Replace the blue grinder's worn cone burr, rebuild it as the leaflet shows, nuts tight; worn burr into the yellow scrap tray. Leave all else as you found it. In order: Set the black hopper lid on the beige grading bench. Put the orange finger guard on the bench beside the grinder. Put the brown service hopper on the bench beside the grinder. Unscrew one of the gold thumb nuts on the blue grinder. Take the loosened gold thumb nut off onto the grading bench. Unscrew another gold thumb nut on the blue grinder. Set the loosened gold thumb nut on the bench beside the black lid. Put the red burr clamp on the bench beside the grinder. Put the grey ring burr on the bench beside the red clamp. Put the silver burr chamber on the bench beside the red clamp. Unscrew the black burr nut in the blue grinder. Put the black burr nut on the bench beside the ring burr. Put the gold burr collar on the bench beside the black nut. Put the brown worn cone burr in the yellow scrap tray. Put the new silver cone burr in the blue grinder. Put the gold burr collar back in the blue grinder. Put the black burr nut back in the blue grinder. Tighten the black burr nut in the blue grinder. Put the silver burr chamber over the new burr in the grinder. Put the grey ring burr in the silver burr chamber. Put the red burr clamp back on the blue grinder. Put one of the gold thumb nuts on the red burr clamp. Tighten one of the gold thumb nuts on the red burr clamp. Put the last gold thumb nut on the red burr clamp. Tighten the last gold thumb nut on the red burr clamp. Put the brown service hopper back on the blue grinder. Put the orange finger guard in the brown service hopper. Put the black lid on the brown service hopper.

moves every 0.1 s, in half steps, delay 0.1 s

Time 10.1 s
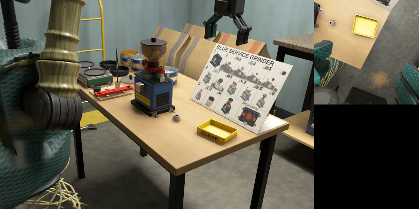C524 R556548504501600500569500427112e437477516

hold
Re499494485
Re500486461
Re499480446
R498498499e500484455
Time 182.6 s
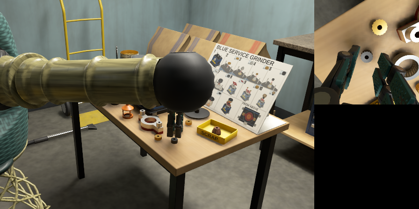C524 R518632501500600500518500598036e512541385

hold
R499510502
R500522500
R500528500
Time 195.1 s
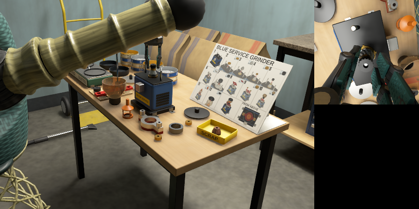C524 R497591579500600500400500495031e516518461

hold
hold
R500500500500506500486
R500500500500514500500
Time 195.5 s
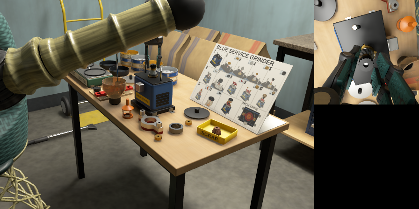C524 R497591579500600500400500495031e516517461

R498498499500536500500e497494501
R498498499500560500500
R498498499500582500500e492480504
R498498499500598500500
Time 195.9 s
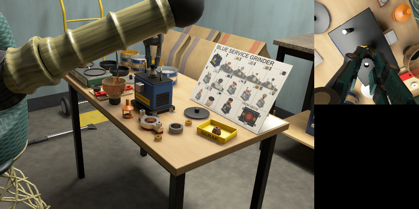C524 R497592579501600500404500529020e515516462

R498500499500606500500e488472504
R498500499500608500500
R498500499500608500500e483468504
R498500499500608500500
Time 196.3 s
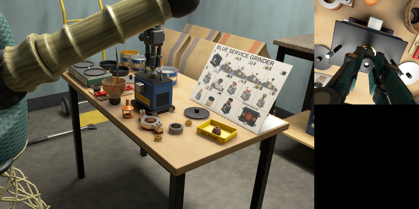C524 R497592579500600500453500588020e513510463

R498500499500608500500e483468506
R498500499500606500500
R498500499500606500500e480466507
R500500500500608500500
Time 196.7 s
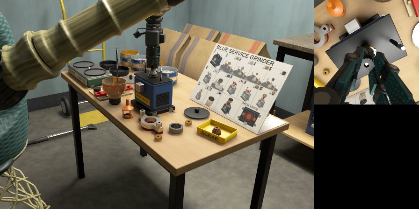C524 R497592579500600500531500595020e509502464

R500500500500606500500e475462510
R500500500500608500500
R500500500500608500500e470458512
R500500500498610499500
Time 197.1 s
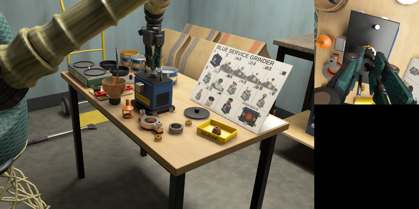C524 R497592579500600500590500543020e503494466

R500500500498612499500e463456518
R498500499498612499500
R500502500500612500500e456452522
R500502500498612499500
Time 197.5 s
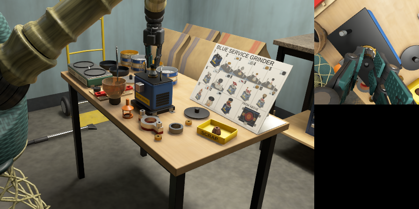C524 R497591579499600500592501461020e495484470

R500502500498612499500e446452529
R500502500498612499500
R500502500499612497500e438454534
R500502500499612497500
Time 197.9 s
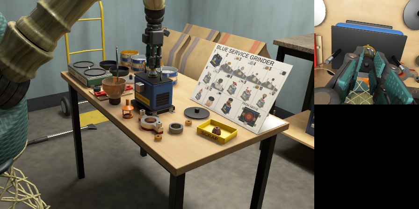C524 R497591579499600501532501405020e484474475

R500502500498612499500
R500502500498612499500e427462547
R500504500498612499500
R500504500498612499500e423470552
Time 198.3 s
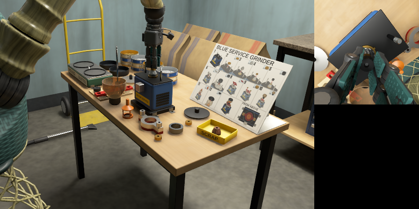C524 R497591579499600501450501413020e470465484

R500504500496612499500
R500504500496612499500e418482559
R500504500497612497500
R501504498499612497500e418492559
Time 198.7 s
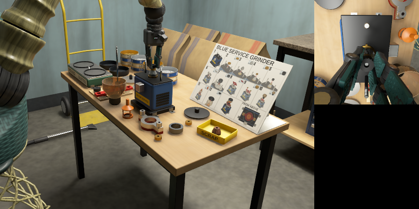C524 R497591579499600501402500481020e453460495

R501504498498602499500e414500564
R501504498498584499500e410506569
R500504500497560497500
R500504500497528497500
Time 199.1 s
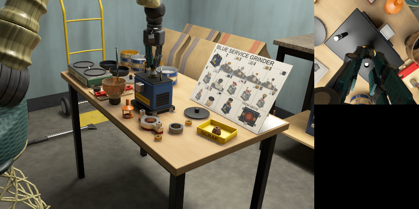C524 R497591579499600501413499548020e436459507

R503504499498494499511
R503504499500460500500
R501504498500430500500e549496465
R497500501500404500500
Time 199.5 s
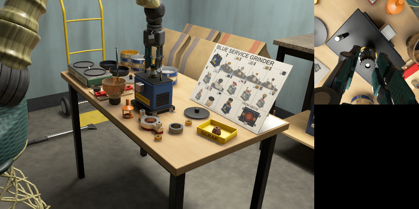C524 R498592579500600500407500537031e434459509

R497498501500390500500e577500443
R498498499500386500500
R500500500500388500500e583512444
R499500502500388500500
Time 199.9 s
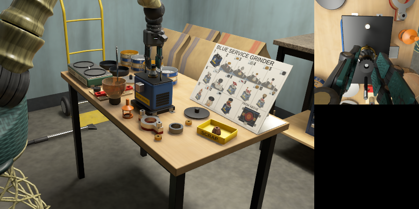C524 R497592579501600500409501458032e449459498

R499498502499386502500
R498498499499386502500e582528447
R500498500502388501500
R500500500502388501500e578538452
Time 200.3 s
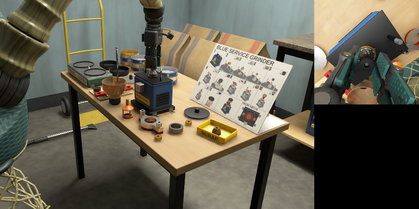C524 R497591579500600500472500404032e466464487

R498500499499388502500
R498500499499388502500e570546460
R499500502500388500500
R500500500500388500500e559550467
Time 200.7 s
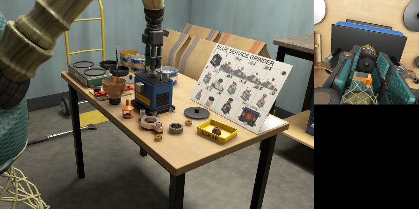C524 R497592579499600500554500416032e482472477

R498500499500388500500
R500500500500388500500e553550473
R497498501500386500500
R497500501499386502500e544550480
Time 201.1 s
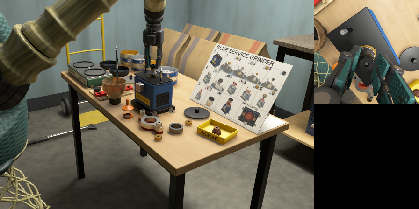C524 R497591579500600500599500485032e494483470

R498500499499390502500
R500500500500390500500e536546484
R500500500500392500500
R500500500500392500500e530542488
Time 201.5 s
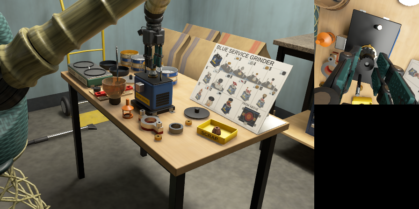C524 R497591579500600500577500564032e502493466

R499500502500392500500
R498500499500394500500e525540490
R498500499500392500500
R500500500500392500500e520536493
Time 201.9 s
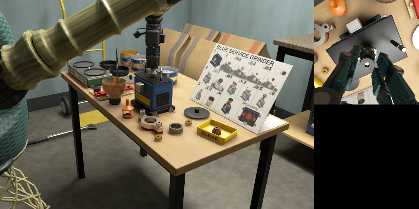C524 R497591579500600500507500600032e508502464

R497500501500392500500
R497500501500392500500e519536494
R498500499500392500500
R500500500500396500500e515532495
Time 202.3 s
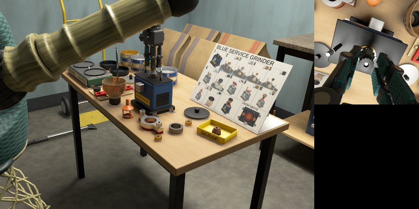C524 R496591579501600500432500574032e512509463

R500498500500398500500
R498500499498408499500e511528498
R497500501498422499500
R499500502500450500500
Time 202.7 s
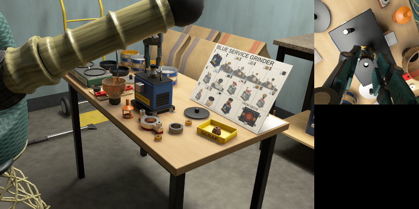C524 R496591579501600500401501510032e515515462

R500500500500480500500
hold
hold
R500500500500506500478
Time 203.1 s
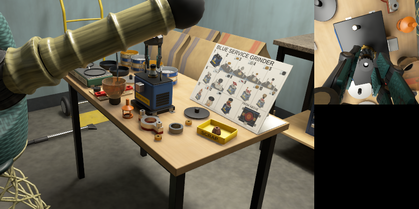C524 R496592579501600500400501495032e516517462

R500498500500516500500
R497498501500538500500e497494501
R497500501500560500500
R498500499500580500500
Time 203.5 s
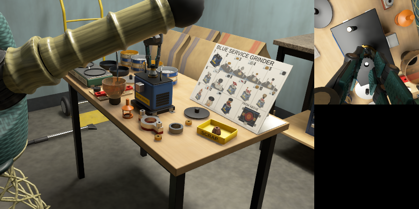C524 R497591579501600500401501515020e515516462

R498500499500596500500e490476503
R498500499500602500500
R498500499500606500500e486472503
R498500499500606500500
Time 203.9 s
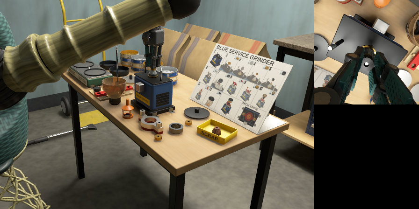C524 R497591579501600500435501576020e513510463

R498500499500606500500e483468504
R498500499500610500500
R498500499500610500500e481464506
R498500499500610500500
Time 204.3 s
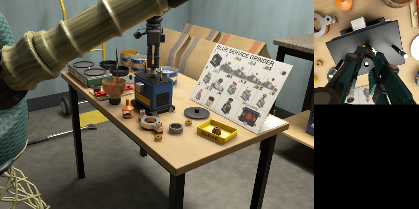C524 R497591579500600499510501600020e509503464

R498500499500610500500e476462508
R498500499500608500500
R498502499500608500500e471460510
R498502499501610498500e470458512
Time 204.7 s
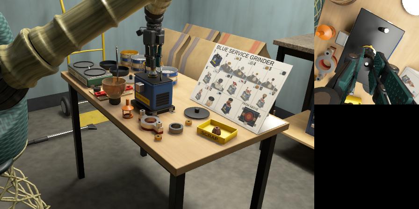C524 R497591579499600500579501561020e504495466

R498502499498612499500
R498502499498616499500e459452519
R498502499498614499500
R500502500498614499500e452452525
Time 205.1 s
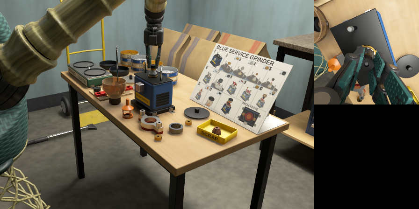C524 R497591579499600500598501481020e497486469

R500502500498614499500
R500502500498614499500e443450532
R500502500498614499500
R500504500498614499500e434454539
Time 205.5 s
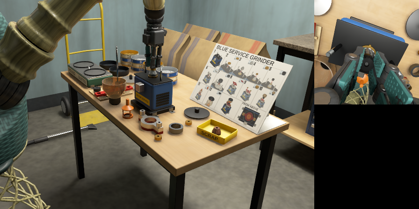C524 R497591579499600501550501413020e486475475

R500504500498612499500
R500504500498608499500e431462542
R500504500498592499500
R500504500498572499500
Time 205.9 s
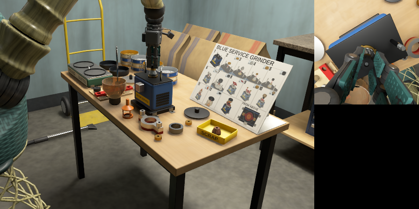C524 R497591579499600501471501404020e472466483

R500504500498556499500e459486529
R500504500498544499500
R500504500498530499500
R500504500498520499500
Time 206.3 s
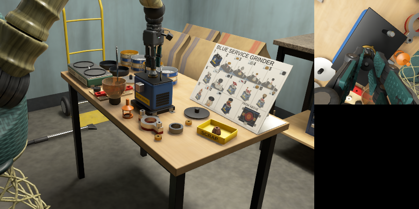C524 R497591579500600501437501422020e463462488

R500504500498516499500
R500504500500516500500
R500500500500494500500
hold
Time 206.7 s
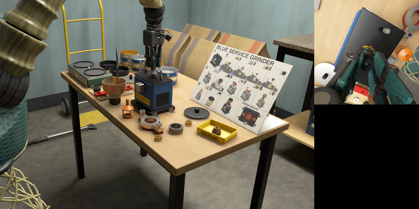C524 R497591579500600501430501429020e460461490

hold
hold
hold
R500500500500498500516
hold
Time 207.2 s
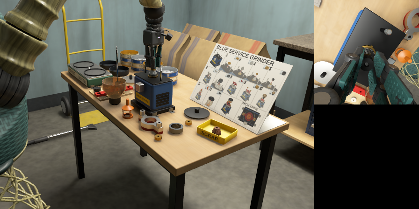C524 R497591579500600501433500426020e460462490

hold
hold
R500490500500496500500
R500476500500492500500
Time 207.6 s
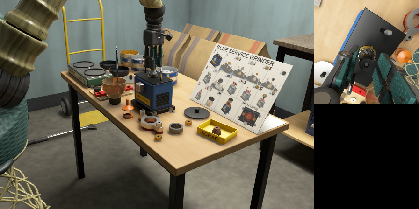C524 R497591579500600501433500425036e460462490

R498460495500470500500
R497452486500438500500e534498442
R500458470500414500515e555506422
R500474453500400500500e565514413
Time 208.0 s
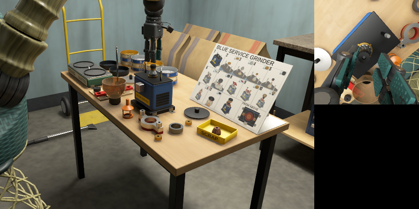C524 R497583577500600501461501408036e463460483

R498496437500394500530e572522405
R498518425500392500500e574532404
R497540416499390502515e577544403
R498558409497392501500e576554405
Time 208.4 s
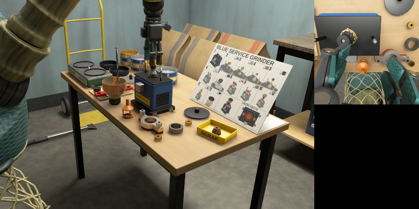C524 R496584563500600501540501408070e478465462

R498572409498392499513e572562412
R498584409500390500500e570570417
R497592416499392502505e568576427
R498598426498392499500e562578444
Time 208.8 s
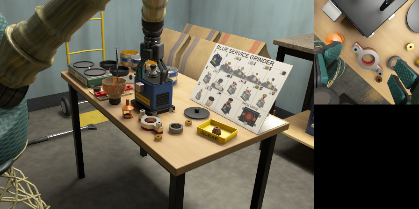C524 R496600543500600501594500467094e494478442

R498598444498396499500e553576462
R496592460500404500500e544568478
R497574475500422500500e535554492
R498550489500446500500e523536500
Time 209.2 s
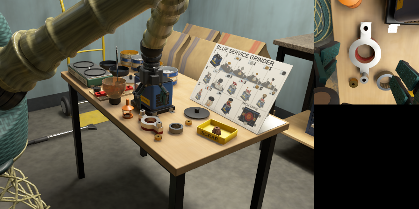C524 R495621531500600500591500540096e506494433

R499526497500470500500e511520504
Re504506501
hold
hold
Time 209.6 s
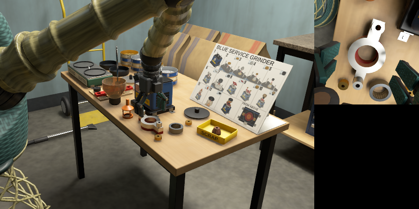C524 R495626530500600500582500558096e509500433

hold
R500512500
R500524500
R502530501
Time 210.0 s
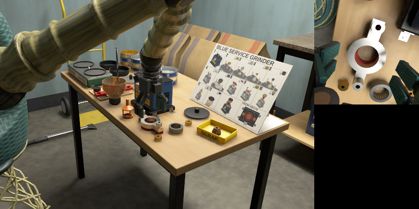C524 R495628530500600500582500557096e509500433

R502528501
R499526502e506512513
R497526501e507512511
R498524499e507514511
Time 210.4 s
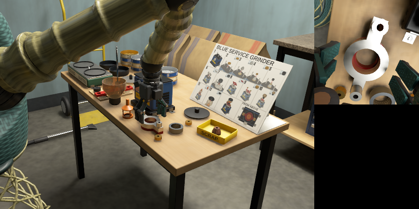C524 R495634531500600500582500557096e511502437

R500520500e505510508
R500512500e502504505
Re501502503
hold
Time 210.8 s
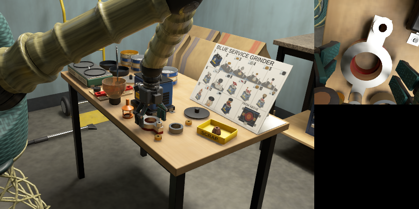C524 R496638530500600500582500557096e512504439

hold
R500500500500500500477
hold
hold
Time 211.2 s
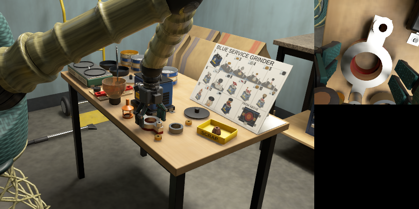C524 R496638530500600500582500557085e512504439

hold
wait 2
R499480502
R499456502
R499422504e483470466
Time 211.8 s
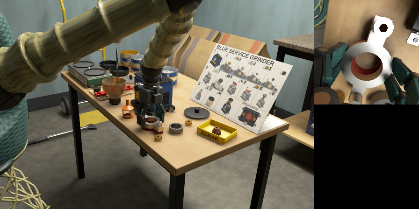C524 R496637530500600500582500557078e511504438

R498394506e476464457
R499376515e472458462
R500370523498500499500e470456472
R501370537e471456491
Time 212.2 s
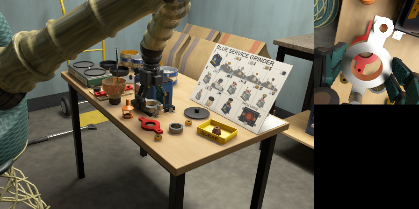C524 R496616532500600501582500557078e507496430

R500376551e472458511
R500390573e474460540
R500408590e479466567
R502436610e484476592
